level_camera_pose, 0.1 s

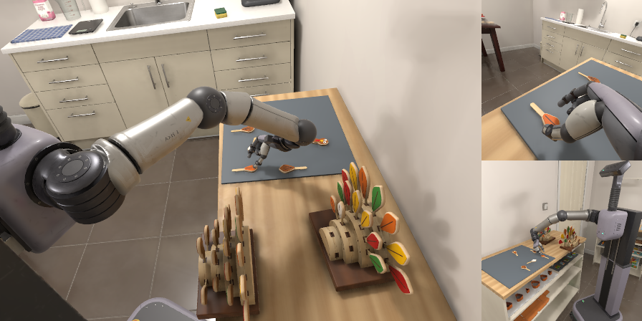R -33 664 736, -58 79 -20, -32 0 95, 24, tips 13 14 105, 13 64 105, 5 36 62, -9 34 55. Base. Camera 712, -7 67 74, 99 11 0
R492666434442579480468500595024t500500500i500500500m500500500r500500500 B500500500

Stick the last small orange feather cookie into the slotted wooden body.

R492672434442579480468500595024m500500499
